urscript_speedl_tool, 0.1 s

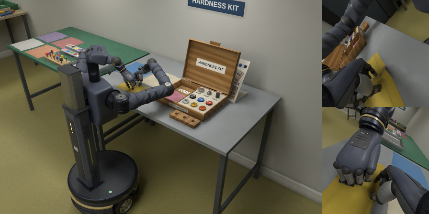R -191 1107 2018, -14 98 -16, -76 0 65, 15, tips 15 26 124, 15 68 125, 7 44 74, -10 40 66, -22 39 60. L -237 1107 1964, 14 98 15, -77 1 64, 14, tips 14 -26 125, 15 -67 126, 6 -43 74, -10 -40 66, -22 -39 59. Base. Camera 1123, -1 55 84, 100 1 0

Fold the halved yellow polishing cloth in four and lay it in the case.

speedl(in_tool([0.000, 0.000, 0.000, 0.00, 0.00, 0.00]), a=5) # right
rq_move(230) # right
set_thumb([-0.004, 0.011, 0.000]) # right
set_index([0.000, -0.011, 0.001]) # right
set_middle([0.000, 0.000, 0.000]) # right
set_ring([0.000, 0.000, 0.000]) # right
set_little([0.000, 0.000, 0.000]) # right
speedl(in_tool([0.000, 0.000, 0.000, 0.00, 0.00, 0.00]), a=5) # left
rq_move(240) # left
set_thumb([0.002, -0.012, 0.000]) # left
set_index([0.000, 0.014, 0.001]) # left
set_middle([0.000, 0.000, 0.000]) # left
set_ring([0.000, 0.000, 0.000]) # left
set_little([0.000, 0.000, 0.000]) # left
set_base([0.000, 0.000, 0.00])
